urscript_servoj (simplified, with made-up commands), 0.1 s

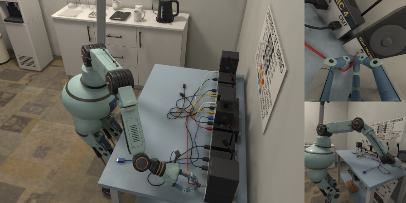R joints 49 72 64 107 54 -73, 606 -465 51, 93 7 -37, 23 -88 41, 4, tips 0 -13 146, 4 1 142, -10 9 145. Torso joints 286. Base. Camera 596 -1158 1027, -20 76 -62, 97 25 0
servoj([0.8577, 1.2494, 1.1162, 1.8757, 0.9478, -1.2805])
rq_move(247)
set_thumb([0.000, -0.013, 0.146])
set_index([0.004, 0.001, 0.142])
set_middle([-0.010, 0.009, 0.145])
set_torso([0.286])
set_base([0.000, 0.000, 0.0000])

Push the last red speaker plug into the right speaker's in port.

servoj([0.8506, 1.2602, 1.0886, 1.8707, 0.9382, -1.2646])
rq_move(255)
set_thumb([0.000, 0.001, 0.138])
set_index([0.002, -0.001, 0.140])
set_middle([-0.001, -0.003, 0.138])
set_base([0.000, 0.000, 0.0001])
